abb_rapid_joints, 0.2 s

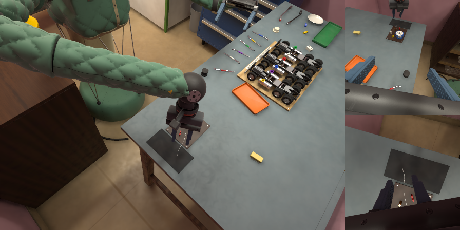R joints 112 30 -120 88 91 -77 111, 921 -184 880, 22 -24 -95, -82 -56 -4, 38. L joints 50 47 -19 115 -83 84 -28, 725 243 1044, 26 -76 -60, -97 -23 -13, 110. Torso joints 500. Camera 1099 -446 1532, -35 40 -85, 66 75 7
T_ROB_R: MoveAbsJ [112.1,29.6,-119.8,87.5,91.0,-76.6,111.1], vmax, fine, tool0;
T_ROB_R: g_MoveTo 38.0;
T_ROB_L: MoveAbsJ [49.8,47.4,-19.2,114.9,-82.6,84.0,-28.0], vmax, fine, tool0;
T_ROB_L: g_MoveTo 110.0;
Set_torso [500.3];

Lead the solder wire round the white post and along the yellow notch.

T_ROB_R: MoveAbsJ [112.1,29.9,-119.8,87.7,91.0,-76.6,111.1], vmax, fine, tool0;
